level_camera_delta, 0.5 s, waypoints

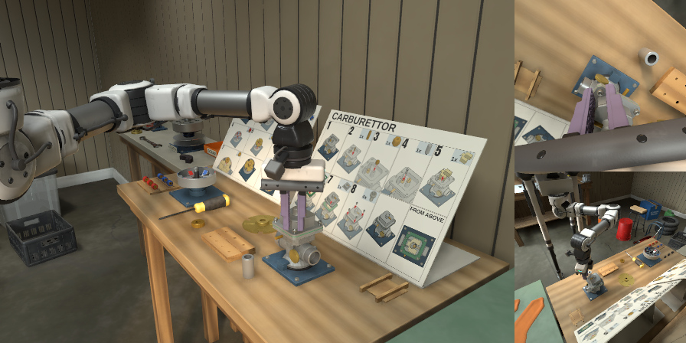R 59 340 711, 1 100 1, -97 0 22, 16. Base. Camera 462, -1 32 95, 100 3 0

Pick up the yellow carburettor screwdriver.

R468438573504439500536
